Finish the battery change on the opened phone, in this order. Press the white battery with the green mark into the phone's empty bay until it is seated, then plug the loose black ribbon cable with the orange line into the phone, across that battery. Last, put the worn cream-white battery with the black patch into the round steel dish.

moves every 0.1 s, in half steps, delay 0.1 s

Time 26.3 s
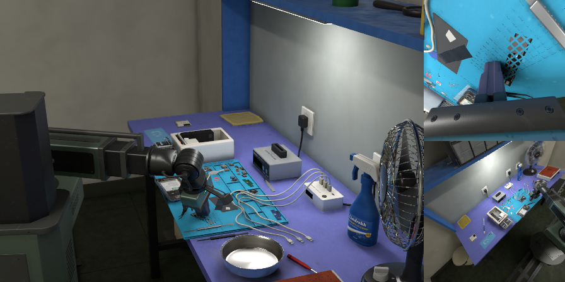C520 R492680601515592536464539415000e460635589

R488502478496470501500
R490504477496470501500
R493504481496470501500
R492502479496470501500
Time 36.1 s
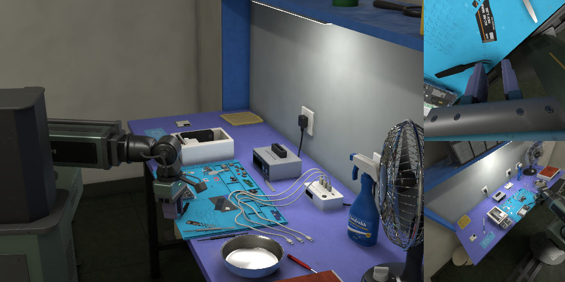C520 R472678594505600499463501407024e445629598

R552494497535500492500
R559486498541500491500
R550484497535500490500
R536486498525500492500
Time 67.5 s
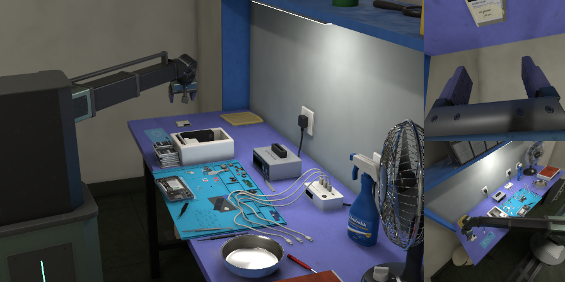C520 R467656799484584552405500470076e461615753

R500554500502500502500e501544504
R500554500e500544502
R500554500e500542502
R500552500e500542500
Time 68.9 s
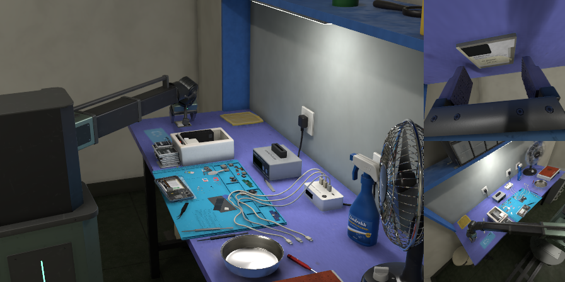C520 R467677799484584552405500470076e461636753

R500506500
R500506500
R500506500
R500504500
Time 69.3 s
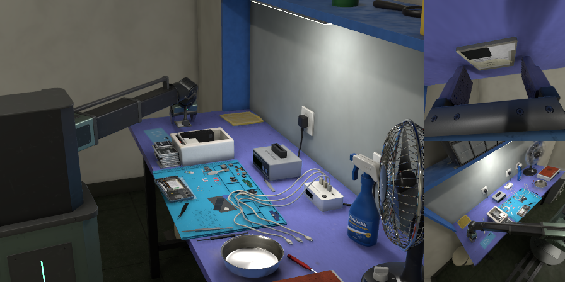C520 R467678799484584552405500470076e461637753

hold
hold
R500500500500500500478
hold
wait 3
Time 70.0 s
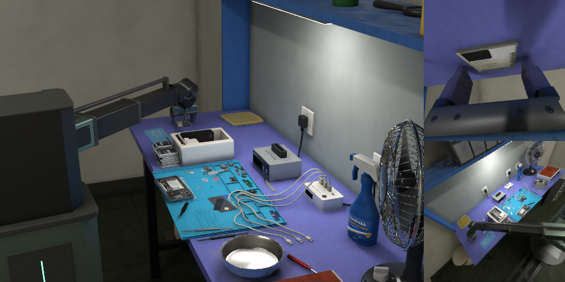C520 R467678799484584552405500470069e461638753

hold
hold
R500502500500500500497
hold
hold
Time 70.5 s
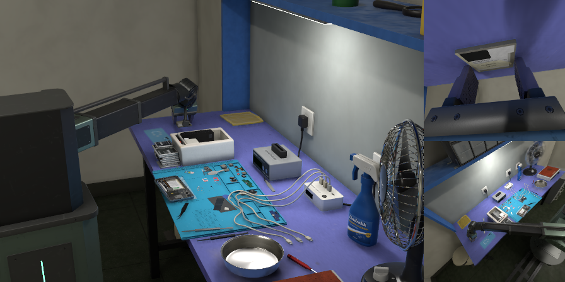C520 R467678799484584552404500470057e461638753

hold
R500494502e498492500
R500482502e498480500
R500464500e500466500
R500452498e499458496
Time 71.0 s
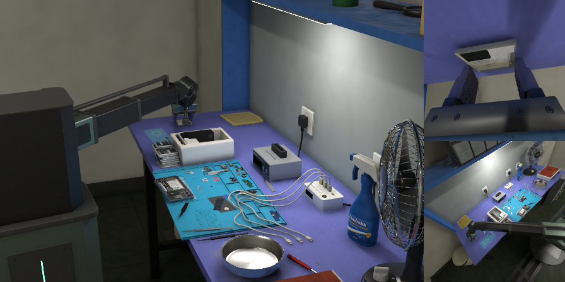C520 R467676799484584552405500470057e461636753

R500442500e501456494
R500442500e501456494
R500446500e500456498
R500450500e500458500
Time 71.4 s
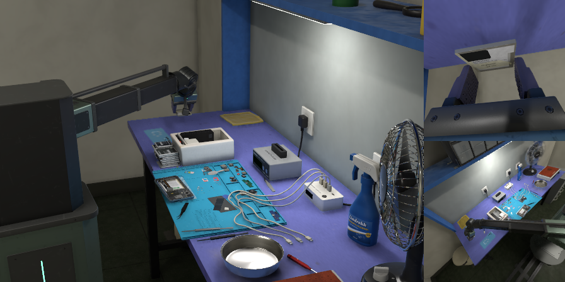C520 R467665799483583554405500470057e461626752

R500448500e500458500
R500448500e500456498
R500456500e498458502
R500470500e499466504
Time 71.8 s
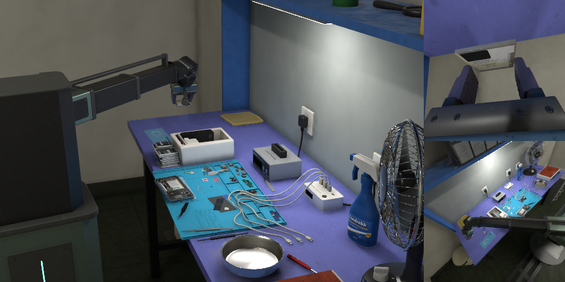C520 R467655799483583553405500470057e461616752

hold
hold
R511504468498506500500
R523504433494514501500
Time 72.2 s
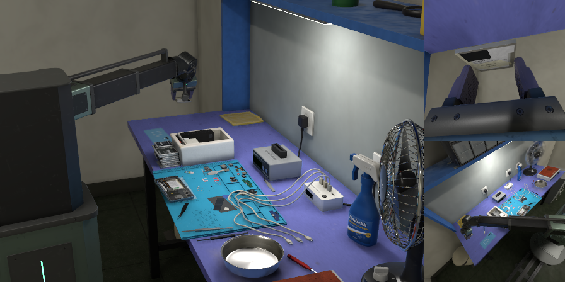C520 R467653799484584552404500471057e461612753

R532504405492520501500
R539506388490524502500
R542506377492526501500
R544508377492526499500
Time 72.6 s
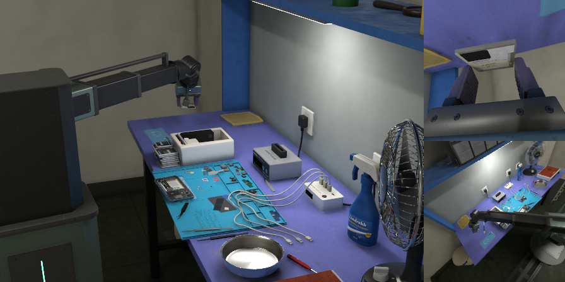C520 R475654776491587549401497487057e463612736

R544508377492526499500
R544508377492526499500
R542506377492526501500
R542504377492526501500
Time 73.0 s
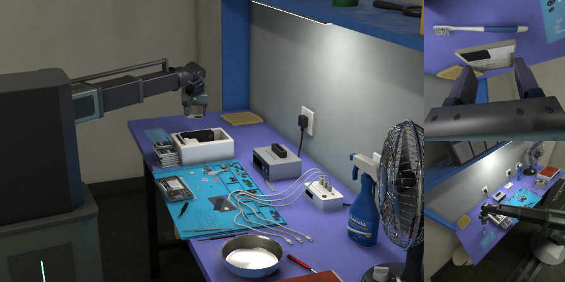C520 R484655749501589545400497507057e466612712

R544504377494526499500
R544504377495526497500
R544504377496528499500
R544502377496528499500
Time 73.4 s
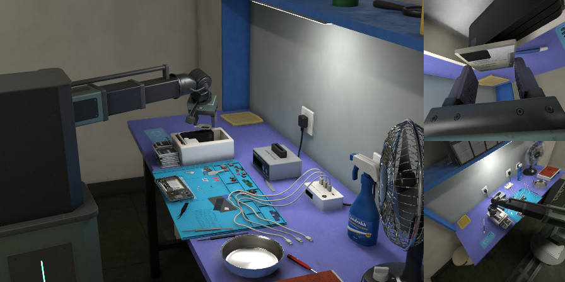C520 R494656722509591541404498527057e469612690

R544502377496528499500
R544502377495526497500
R544500377497526496500
R544500377497528496500
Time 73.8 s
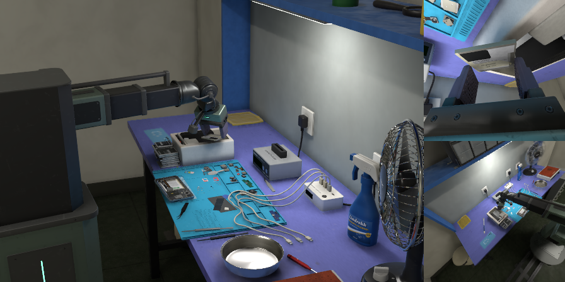C520 R503656695519591536411500546057e472612668

R544500377497528496500
R544498377499528496500
R544498377501528496500
R546498376501526496500
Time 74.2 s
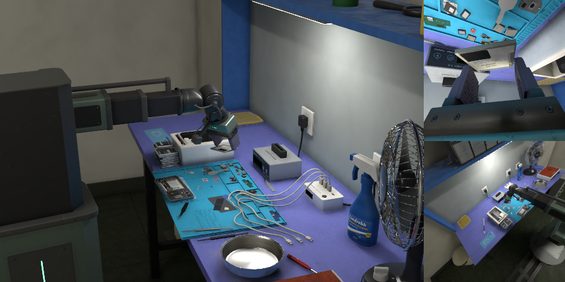C520 R512656668528591532423502563057e475612647

R546496376501526496500
R544496377501528496500
R544496377501528496500
R546494376503526493500
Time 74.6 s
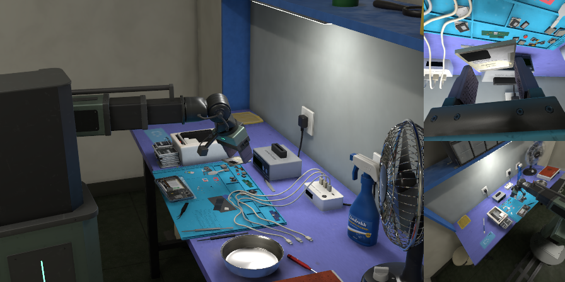C520 R522655641536589527437502578057e479612627

R546494376503526493500
R544494377503526493500
R546492376505526493500
R544492379505526493500
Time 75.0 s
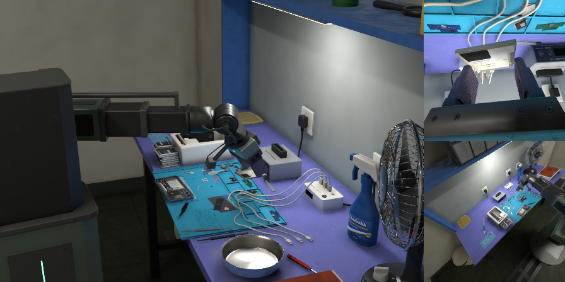C520 R531654614545586522454502589057e484612607

R536494402505522495500
R525494431503514495500
R514496463502508498500
R506498489
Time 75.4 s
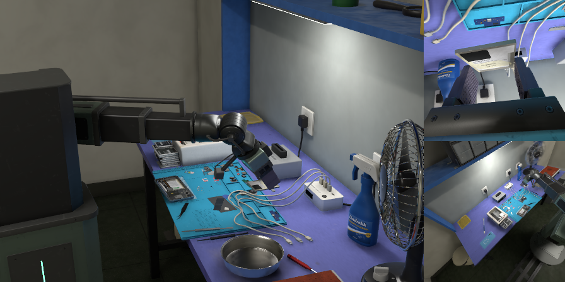C520 R538653595551584519466500594057e488612590

hold
R500500500498500498500
hold
hold
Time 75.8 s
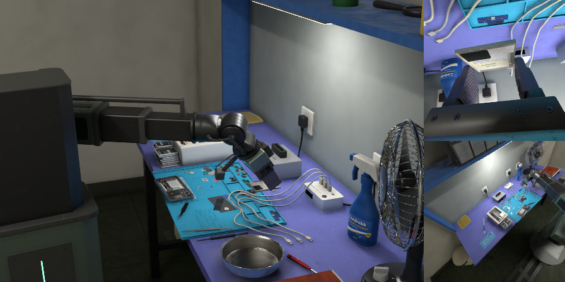C520 R538652594551584518467500594057e489611589

B500500499
B500500491
B500500475
B500500459
B500500446
